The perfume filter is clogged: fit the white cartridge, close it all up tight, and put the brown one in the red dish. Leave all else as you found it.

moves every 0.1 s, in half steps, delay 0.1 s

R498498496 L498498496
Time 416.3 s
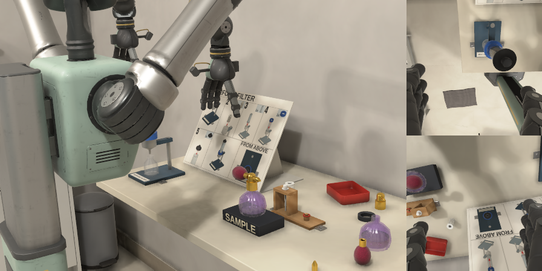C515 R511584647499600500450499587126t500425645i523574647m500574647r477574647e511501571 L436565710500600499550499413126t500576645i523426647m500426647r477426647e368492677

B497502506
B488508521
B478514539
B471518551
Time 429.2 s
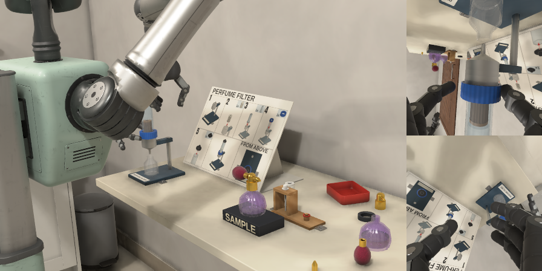C515 R472579652503594534401500511046t500467645i523531646m500531646r477531646e505495562 L443616699585538462541500591063t500545645i523400631m500465647r477400631e316556694

L497496533t500488499
L541496571t500490499
L550498544t500498500
L536498490t500503500
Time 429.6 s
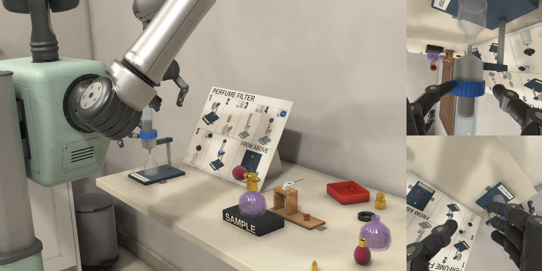C515 R472579651504594534401500511046t500467645i523531646m500531646r477531646e504494562 L444615706584537461542500591058t500534644i523400631m500458647r477400631e317558695

L536496471m500508500
L544498473t500504500m500512500
L552498488m500515500
L551498490m500516500
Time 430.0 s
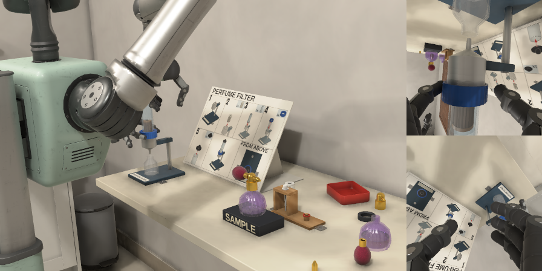C515 R472579651503594534401500511046t500467645i523531646m500531646r477531646e504494562 L451615701584537461542500591066t500537645i523400631m500454647r477400631e321563698

L517500456m500516499
L478500427m500514499
L459496462m500503500
L454496511m500495500
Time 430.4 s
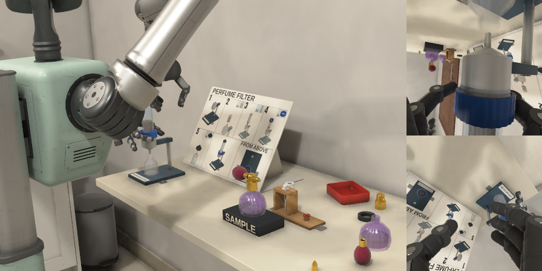C515 R472579652503594534401500511046t500467645i523531646m500531646r477531646e504494562 L453616694585538462541500591056t500543645i523400631m500470646r477400631e322563698

L447496522t500493500
L442496512t500491500m500494500
L439498492t500490500
L449498490t500488500
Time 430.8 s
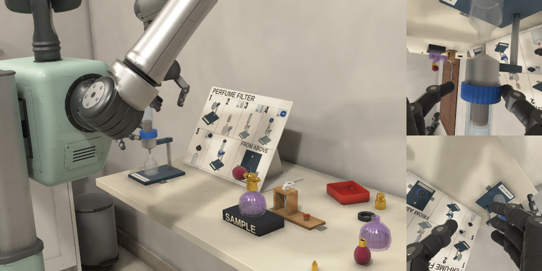C515 R472579652503594534401500511046t500467645i523531646m500531646r477531646e504494562 L443615698585537462541500591064t500545645i523400631m500464646r477400631e316556694

L497496535t500487499
L542496572t500490499
L548498542t500499500
L535500489t500504500
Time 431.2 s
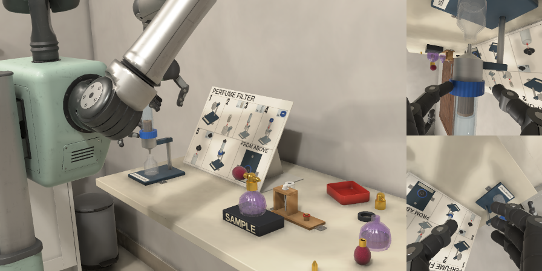C515 R472579651503594534401500511046t500467645i523531646m500531646r477531646e504494562 L444615706584537461542500591058t500534644i523400631m500458646r477400631e317558695

L536496468m500508501
L544496473m500512501
L553498490m500514500
L549500491m500515500
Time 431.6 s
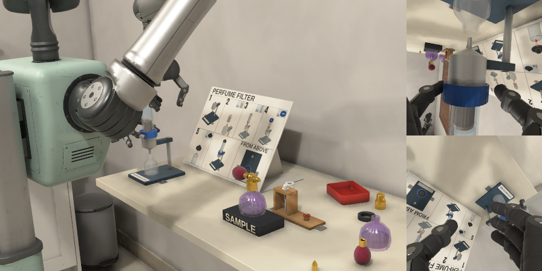C515 R472579651504594534401500511046t500467645i523531646m500531646r477531646e504494562 L452615701584537461542500591065t500537645i523400631m500455647r477400631e321563697

L514500456m500515499
L476500426m500513499
L458498460m500502500
L455496513m500495500
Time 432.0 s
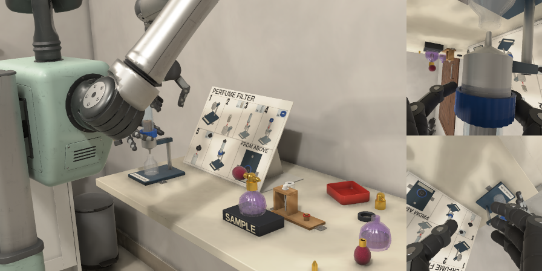C515 R472579652503594534401500511046t500467645i523531646m500531646r477531646e504494562 L453615694585537462541499591056t500543645i523400631m500470646r477400631e321563698

L448500520t500493500m500493500
L445498512t500492500m500495500
L442498492t500490500
L441498481t500489500
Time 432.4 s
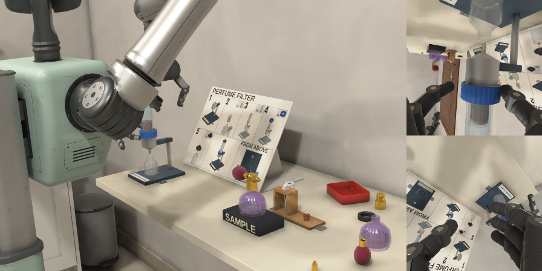C515 R472579652503594534401500511046t500467645i523531646m500531646r477531646e504494562 L443615699585538462541500591063t500545645i523400631m500464646r477400631e316556694

L450496486t500488500e478470477
L467498500
L482498508t500499500
Lt500503500
